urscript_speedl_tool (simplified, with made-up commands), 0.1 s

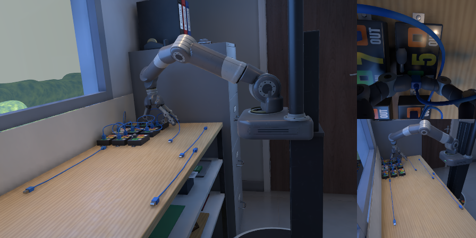R -149 344 1666, 8 100 -1, 95 -8 -30, 10, tips 0 -19 156, 30 112 168, 0 15 158, -30 106 171. Base. Camera 378, -2 19 98, 100 9 0

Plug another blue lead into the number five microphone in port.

speedl(in_tool([-0.003, -0.002, -0.021, 0.00, 0.00, 0.00]), a=5)
rq_move(191)
set_thumb([0.000, -0.043, 0.002])
set_index([0.000, 0.014, -0.011])
set_middle([0.000, 0.054, 0.014])
set_ring([0.000, 0.051, -0.041])
set_base([0.000, 0.000, 0.00])
